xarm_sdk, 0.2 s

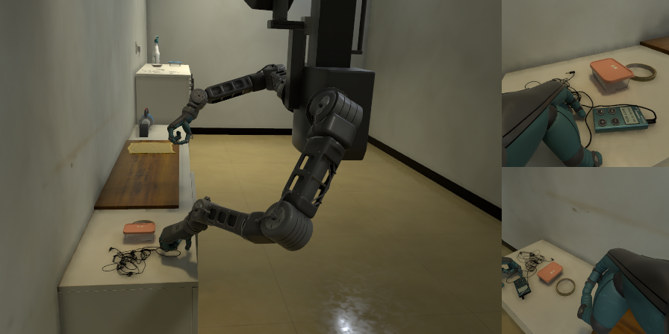R 452 -384 275, -13 42 -90, 96 29 0, 0, tips 17 40 105, 20 51 107, 7 44 65, -10 43 57. L 469 -15 18, -4 -46 -89, -100 6 1, 41, tips 15 -9 124, 15 -85 125, 6 -44 74, -10 -40 66. Base. Camera 452 1412 715, -15 -95 -28, -99 15 4
right.set_servo_cartesian([451.8, -384.1, 275.3, 179.9, -25.8, 106.9])
right.set_gripper_position(0)
right.move_thumb(17.3, 39.9, 105.3)
right.move_index(19.8, 50.9, 106.7)
right.move_middle(6.8, 44.0, 64.6)
right.move_ring(-10.2, 42.7, 56.9)
left.set_servo_cartesian([469.1, -14.9, 18.1, 179.2, -27.7, -93.0])
left.set_gripper_position(359)
left.move_thumb(15.0, -8.8, 124.0)
left.move_index(15.3, -85.0, 125.1)
left.move_middle(6.5, -43.7, 74.3)
left.move_ring(-9.9, -40.0, 66.2)
base.move(0.0, 0.0, 0.0)

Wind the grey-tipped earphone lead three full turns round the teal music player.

right.set_servo_cartesian([451.6, -384.8, 275.3, 179.9, -25.8, 106.8])
right.set_gripper_position(1)
right.move_thumb(17.3, 39.4, 105.0)
right.move_index(19.5, 51.6, 107.2)
right.move_middle(6.8, 44.0, 65.7)
right.move_ring(-10.2, 41.7, 57.9)
left.set_servo_cartesian([469.2, -14.9, 18.1, 179.2, -27.7, -93.0])
left.set_gripper_position(358)
left.move_thumb(15.0, -9.0, 124.0)
left.move_index(15.4, -85.6, 124.9)
left.move_middle(6.5, -43.7, 74.4)
left.move_ring(-9.9, -39.8, 66.1)
base.move(0.0, 0.1, 0.0)
